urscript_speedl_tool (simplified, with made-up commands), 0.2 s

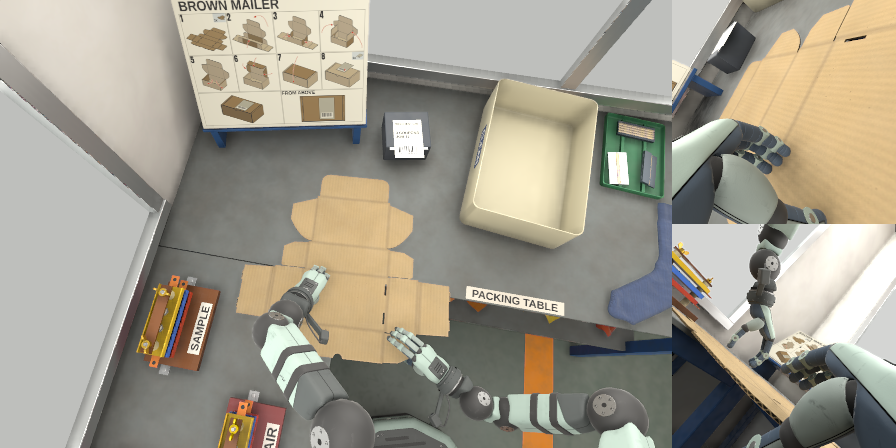R 144 1001 38, -65 61 45, -40 -78 48, 78, tips 13 -6 105, 17 84 105, 3 85 105, -10 86 102. L -50 983 170, -1 100 1, -45 0 -90, 56, tips 13 -5 105, 17 -74 105, 4 -74 105, -10 -74 102. Base. Camera 1827, 0 94 33, 100 0 0

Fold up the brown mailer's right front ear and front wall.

right: speedl(in_tool([-0.003, 0.096, -0.008, 0.05, -0.11, 0.03]), a=5)
right: rq_move(8)
right: set_thumb([0.000, 0.000, 0.000])
right: set_index([0.000, 0.000, 0.000])
right: set_middle([0.000, 0.000, 0.000])
right: set_ring([0.000, 0.000, 0.000])
left: speedl(in_tool([-0.001, 0.001, 0.047, 0.00, 0.00, 0.00]), a=5)
left: rq_move(80)
left: set_thumb([0.000, 0.000, 0.000])
left: set_index([0.000, 0.000, 0.000])
left: set_middle([0.000, 0.000, 0.000])
left: set_ring([0.000, 0.000, 0.000])
set_base([0.000, 0.000, 0.00])
